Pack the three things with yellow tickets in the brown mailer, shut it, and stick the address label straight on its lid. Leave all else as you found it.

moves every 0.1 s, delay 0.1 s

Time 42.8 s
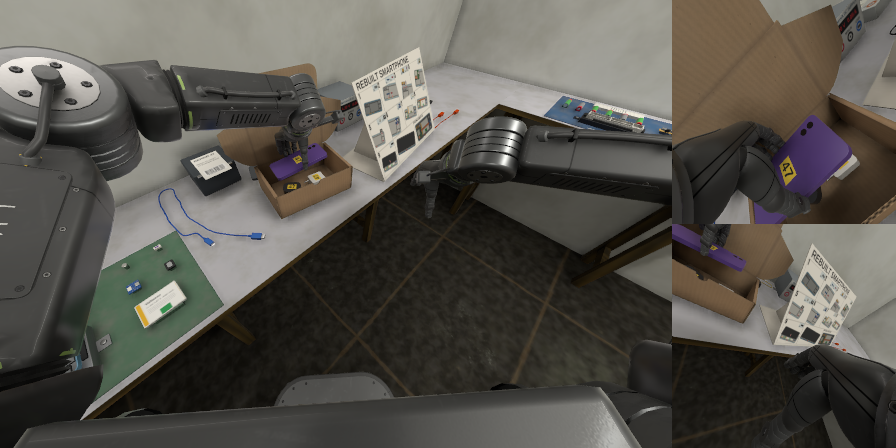C550 R549587340500600500497500600081t513490603i518589604m503590605r489590602l476588586e615535277 L479588380500600499551499414065t513497605i518420605m504419605r489424602l477425592e439528307

hold
L498499500
L499499500501500500500
hold
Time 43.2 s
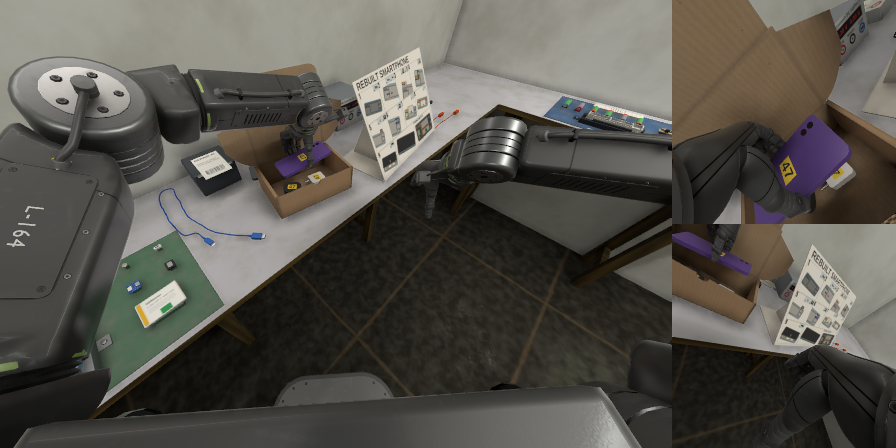C550 R549587340500600500497500600081t513490603i518589604m503590605r489590602l476588586e615535277 L480588382501600500552499415065t513497605i518420605m504419605r489424602l477425592e440528307

L499499499
L499501498
L498505498
L498512499
L499521499
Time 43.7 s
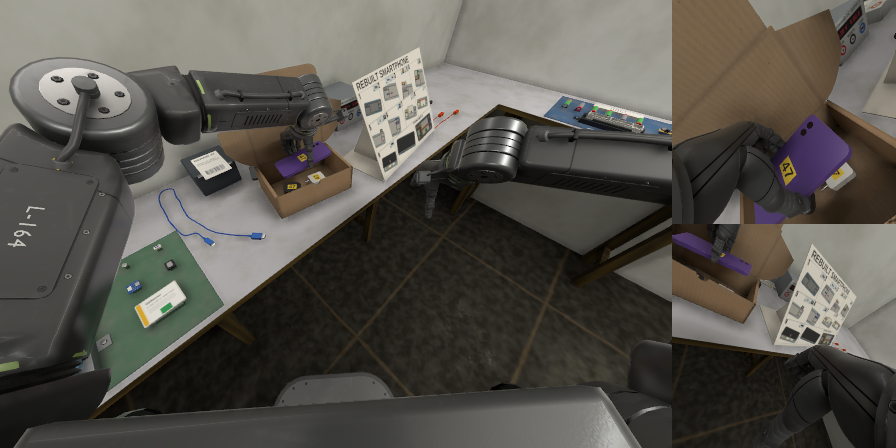C550 R549587340500600500497500600081t513490603i518589604m503590605r489590602l476588586e615535277 L480589382501600500552500415065t513497605i518420605m504419605r489424602l477425592e440529307

L499529499
L499534499
L499535499e506519505
L499530499
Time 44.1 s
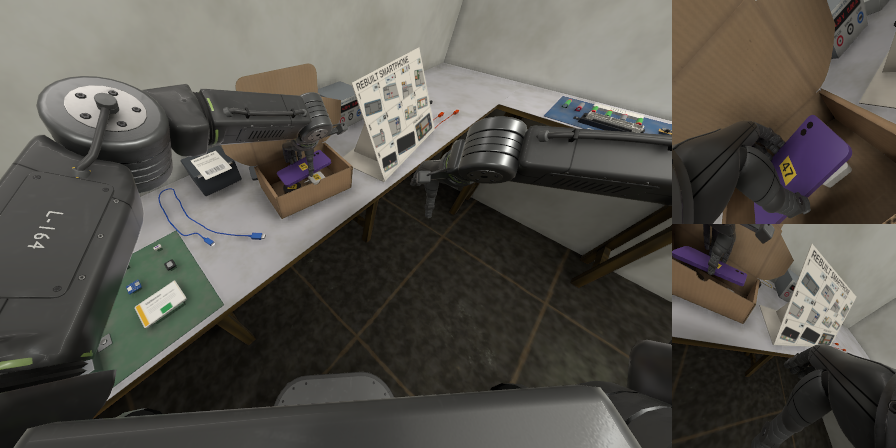C550 R549587340500600500497500600081t513490603i518589604m503590605r489590602l476588586e615535277 L480599382501600500552500415065t513497605i518420605m504419605r489424602l477425592e441535309

L499522498t502476498i499517501
L499514498
L499508498t501485500i499510501m500505500
L499504499500499500500t500497500i500502500m500501500r500500501
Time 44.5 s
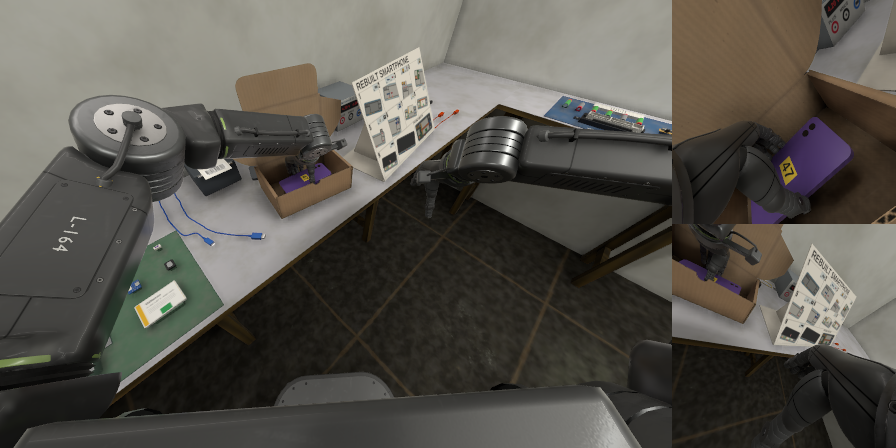C550 R549587340500600500497500600081t513490603i518589604m503590605r489590602l476588586e615535277 L480607382500600500552500415064t513497605i518420606m504420605r489424602l477425592e441538309

Lt499501500i501499500m500498500r500499500l500499500
Lt499505500i501495500r500498500l500498499
Lt500505500i500496500m500497500r500497500l500497499
Lt500504500i500497500m500497500r500497500
